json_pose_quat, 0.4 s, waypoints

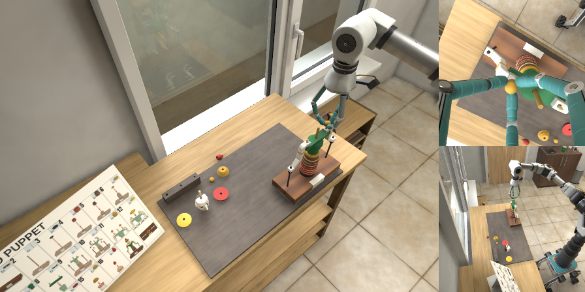R 511 -499 271, -1 -1 -100, 10 100 -1, 13, tips 0 -13 199, 10 6 199, -12 7 199. Base. Camera 232 157 950, 51 -40 -76, -68 -73 -7
{"arm": {"position": [0.511, -0.499, 0.271], "rotation": [0.003, -0.049, -0.999, 0.003], "gripper": 0.013, "thumb": [0.000, -0.013, 0.199], "index": [0.010, 0.006, 0.199], "middle": [-0.012, 0.007, 0.199]}, "base": [0.000, 0.000, 0.000]}

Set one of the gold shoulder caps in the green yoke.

{"arm": {"position": [0.510, -0.499, 0.260], "gripper": 0.000, "thumb": [0.000, -0.003, 0.196], "index": [-0.004, -0.002, 0.194], "middle": [0.001, 0.000, 0.194]}}
